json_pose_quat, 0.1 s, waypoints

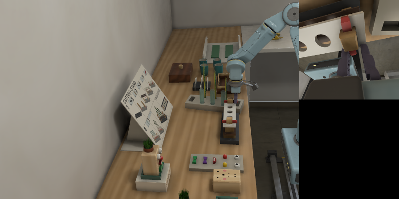R 399 -146 115, 0 0 -100, -3 -100 0, 21. Camera 439 1421 959, 22 -86 -46, -98 -19 -11
{"arm": {"position": [0.399, -0.146, 0.115], "rotation": [0.002, 1.000, -0.017, 0.002], "gripper": 0.021}}

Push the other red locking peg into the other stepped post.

{"arm": {"position": [0.397, -0.146, 0.114], "rotation": [0.004, 1.000, -0.013, -0.002]}}
